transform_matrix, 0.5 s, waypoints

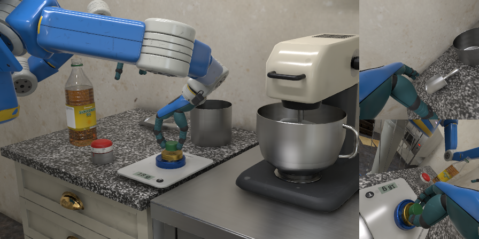R 443 -316 75, -1 0 -100, -26 97 1, 29, tips 16 24 124, 22 67 125, 4 69 125. L 615 3 207, 0 0 -100, -100 0 0, 96, tips 15 12 123, 21 -106 124, 4 -106 125. Camera -417 -1071 466, 74 62 -27, 64 -77 -2
right matrix: -0.966 -0.260 -0.008 0.443 -0.260 0.966 0.003 -0.316 0.007 0.005 -1.000 0.075; gripper: 0.029; thumb: 0.016 0.024 0.124; index: 0.022 0.067 0.125; middle: 0.004 0.069 0.125
left matrix: 0.001 -1.000 -0.003 0.615 -1.000 -0.001 0.003 0.003 -0.003 0.003 -1.000 0.207; gripper: 0.096; thumb: 0.015 0.012 0.123; index: 0.021 -0.106 0.124; middle: 0.004 -0.106 0.125

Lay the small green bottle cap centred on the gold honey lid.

right matrix: -0.966 -0.260 -0.003 0.444 -0.260 0.966 0.001 -0.315 0.002 0.002 -1.000 0.070; gripper: 0.014; thumb: 0.017 0.038 0.121; index: 0.021 0.058 0.122; middle: 0.005 0.063 0.123
left matrix: 0.001 -1.000 -0.002 0.615 -1.000 -0.001 0.001 0.003 -0.001 0.002 -1.000 0.207
